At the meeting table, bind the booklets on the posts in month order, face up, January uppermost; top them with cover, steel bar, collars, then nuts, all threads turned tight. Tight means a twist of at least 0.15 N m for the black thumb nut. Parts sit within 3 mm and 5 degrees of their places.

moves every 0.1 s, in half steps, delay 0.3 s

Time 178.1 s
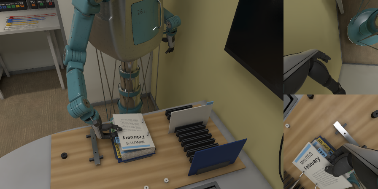C541 R480688405588539528464592485007t514535624i521557625m505557625e428629465 L540676581447559561435426515096t515512623i521394624m504394625e513611614

hold
R494500499497500510500
R488502497493500521500
R478500494493500523500
R473498491493500521500t501501501m499500500
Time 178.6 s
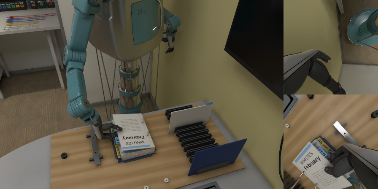C541 R480688405588539528464592484009t515535624i521559625m505558625e428629465 L540676581447559561435426515096t515512623i521394624m504394625e513611614

R483490491491494517500t501503499i500498499m499499499
R504482495484488512500t501508498i500495499m500497499
R545470503476476511500t500500501i500500501m500501500
R583458512470464513500t500497501i500502501m500501500
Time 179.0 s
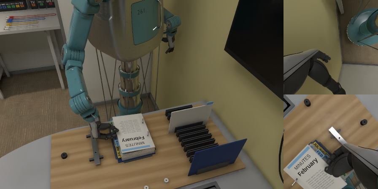C541 R475688404581552526451585480009t515535624i521559625m504558626e426629466 L540676581447559561435426515096t515512623i521394624m504394625e513611614

R599448517467460513500
R599446520467460513500
R596444519467460513500
R596440519468460514500e532508460
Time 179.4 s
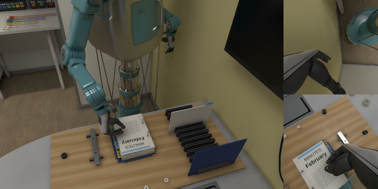C541 R486682405569566530449573454007t515536624i521558626m504558625e427629466 L540676581447559561435426515096t515512623i521394624m504394625e513611614

R597440518468462514500
R597442518469462516500
R599446520472460516500
R601452520472460516500
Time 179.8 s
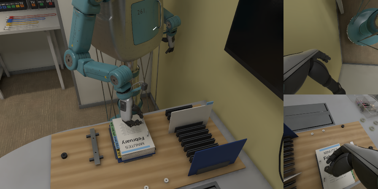C541 R505670409552580530460554426008t515535624i521558626m504558625e432630461 L540676581447559561435426515096t515512623i521394624m504394625e513611614

R603458522473462518500
R604464523472462519500
R608474528472460519500
R608482532473460521500
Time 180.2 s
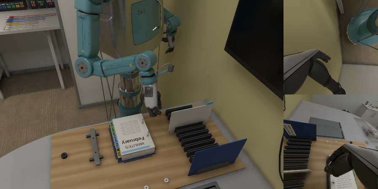C541 R523660413536590524476534409008t515535624i521558626m504558625e447632450 L540676581447559561435426515096t515512623i521394624m504394625e513611615

R605492538473460521500e592476485
R599500540473460518500e582474492
R585510538475464514500e567480501
R567518534481472512500
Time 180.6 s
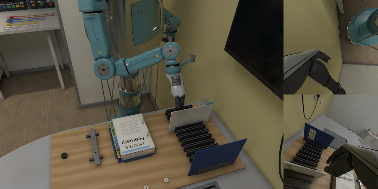C541 R545655418516598513500513401008t515535624i521559626m504558625e468629444 L540676581447559561435426515096t515512623i521394624m504394625e513611615

R538528523488482507500
R517536512494492502500
R504538505
R501530502
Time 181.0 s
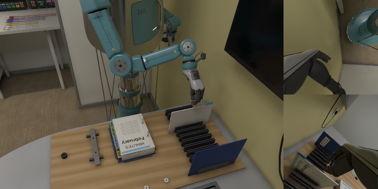C541 R563657426502600496526496404008t515535624i521559626m504558625e483624444 L541676581447559561435426515096t515512623i521394624m504394625e513611614

R500518500
hold
hold
hold
